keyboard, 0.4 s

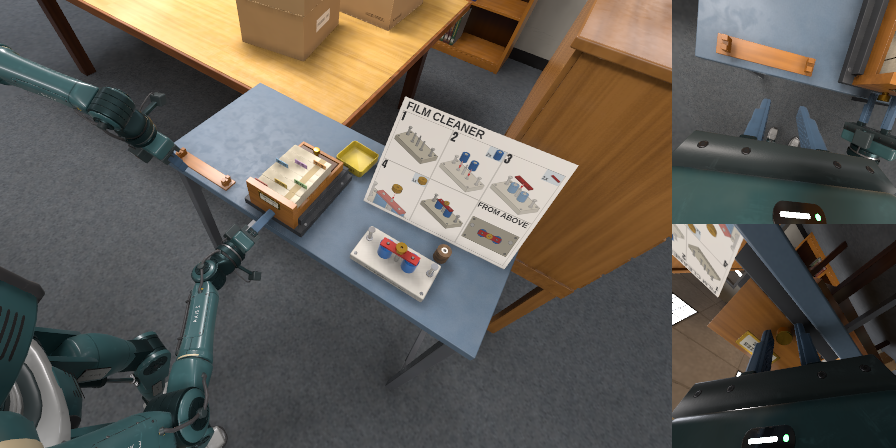R -129 733 495, 55 1 84, -39 89 25, 31. L -352 628 577, 17 95 27, 83 1 -55, 37. Base. Camera 771, 6 83 55, 100 -7 0

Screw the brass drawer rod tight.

R> k26 l40
